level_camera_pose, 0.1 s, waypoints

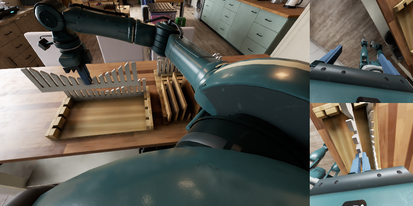R -257 295 374, 0 100 0, -11 0 99, 7. L -376 172 -50, 0 100 0, 70 0 72, 110. Base. Head -46 49. Camera 466, 0 75 66, 100 0 0
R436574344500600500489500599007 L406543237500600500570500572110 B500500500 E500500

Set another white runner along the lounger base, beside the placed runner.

R436574344500600500489500599000 B500500499
